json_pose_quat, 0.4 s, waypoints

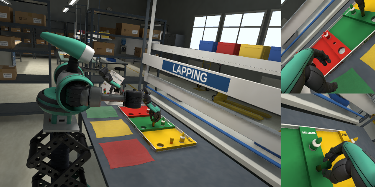R 605 -65 928, 1 0 -100, 72 -69 0, 15, tips 14 31 124, 24 60 125, 7 60 126, -10 43 56, -22 42 51. L 403 251 1012, -1 0 -100, -99 17 1, 54, tips 15 -12 125, 24 -81 126, 6 -81 125, -10 -40 66, -21 -39 60. Base. Camera -85 -1187 1491, 43 86 -27, 90 -41 11
{"right": {"position": [0.605, -0.065, 0.928], "rotation": [0.000, -0.920, -0.391, -0.004], "gripper": 0.015, "thumb": [0.014, 0.031, 0.124], "index": [0.024, 0.060, 0.125], "middle": [0.007, 0.060, 0.126], "ring": [-0.010, 0.043, 0.056], "little": [-0.022, 0.042, 0.051]}, "left": {"position": [0.403, 0.251, 1.012], "rotation": [0.002, 0.644, -0.765, -0.003], "gripper": 0.054, "thumb": [0.015, -0.012, 0.125], "index": [0.024, -0.081, 0.126], "middle": [0.006, -0.081, 0.125], "ring": [-0.010, -0.040, 0.066], "little": [-0.021, -0.039, 0.060]}, "base": [0.000, 0.000, 0.000]}

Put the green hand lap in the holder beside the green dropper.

{"right": {"position": [0.605, -0.066, 0.922], "gripper": 0.000, "thumb": [0.016, 0.042, 0.121], "index": [0.023, 0.053, 0.123], "middle": [0.006, 0.054, 0.123]}, "left": {"gripper": 0.055, "thumb": [0.015, -0.011, 0.125]}}
